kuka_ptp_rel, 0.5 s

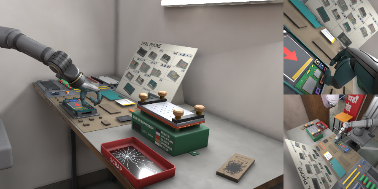R joints -72 51 -99 129 95 53 -73, 470 -41 31, 7 1 -100, 100 -3 7, 6, tips 14 26 90, 15 53 91, 6 37 62. Torso joints 399. Base. Camera 98 -946 353, 53 80 -26, 84 -54 4

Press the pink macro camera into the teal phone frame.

PTP_REL {A1 1.37, A2 -0.18, A3 0.40, A4 -1.78, A5 -2.96, A6 1.43, A7 1.60}
GRIP(5.5)
SET_index({index_x 0.1, index_y -1.0, index_z 0.0})
